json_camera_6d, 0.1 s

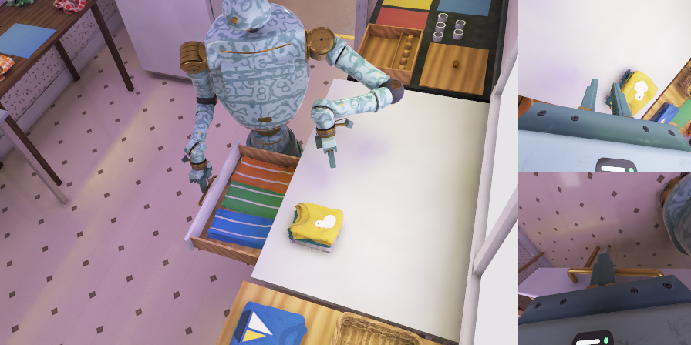R -236 77 1959, 11 84 53, 42 -53 74, 0. L 270 -38 1662, 24 82 51, -3 54 -84, 24. Base. Camera 2279, -11 -61 -79
{"right": {"position": [-0.236, 0.077, 1.959], "rotation": [-0.901, -0.140, 0.411, 0.419, -0.529, 0.738], "gripper": 0.000}, "left": {"position": [0.270, -0.038, 1.662], "rotation": [0.970, -0.190, -0.152, -0.028, 0.535, -0.844], "gripper": 0.024}, "base": [0.000, 0.000, 0.000]}

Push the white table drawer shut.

{"right": {"position": [-0.222, 0.080, 1.954], "rotation": [-0.897, -0.129, 0.423, 0.424, -0.526, 0.737], "gripper": 0.000}, "left": {"position": [0.269, -0.038, 1.662], "rotation": [0.970, -0.190, -0.152, -0.028, 0.535, -0.844], "gripper": 0.024}, "base": [0.000, 0.000, -0.001]}
